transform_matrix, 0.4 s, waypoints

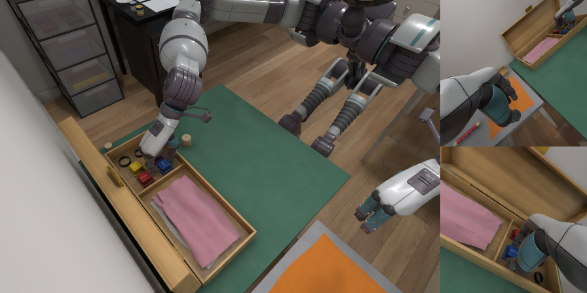R 952 -99 34, 0 0 -100, 100 -1 0, 18, tips 21 31 153, 23 85 155, 9 56 80. L 715 400 153, -1 0 -100, -98 21 1, 26, tips 21 -35 153, 30 -81 155, 6 -82 155. Base. Camera 1132 333 675, -43 -45 -78, -74 68 2
right matrix: 0.014 1.000 -0.005 0.952 1.000 -0.014 -0.004 -0.099 -0.004 -0.004 -1.000 0.034; gripper: 0.018; thumb: 0.021 0.031 0.153; index: 0.023 0.085 0.155; middle: 0.009 0.056 0.080
left matrix: -0.209 -0.978 -0.006 0.715 -0.978 0.209 0.001 0.400 0.001 0.006 -1.000 0.153; gripper: 0.026; thumb: 0.021 -0.035 0.153; index: 0.030 -0.081 0.155; middle: 0.006 -0.082 0.155
base: 0.000 0.000 0.000

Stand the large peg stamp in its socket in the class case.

right matrix: 0.013 1.000 -0.004 0.951 1.000 -0.013 -0.004 -0.099 -0.004 -0.004 -1.000 0.057; gripper: 0.020; thumb: 0.021 0.030 0.153; index: 0.022 0.085 0.155; middle: 0.009 0.055 0.082
left matrix: -0.209 -0.978 -0.006 0.715 -0.978 0.209 0.001 0.401 0.001 0.006 -1.000 0.154; index: 0.030 -0.082 0.155
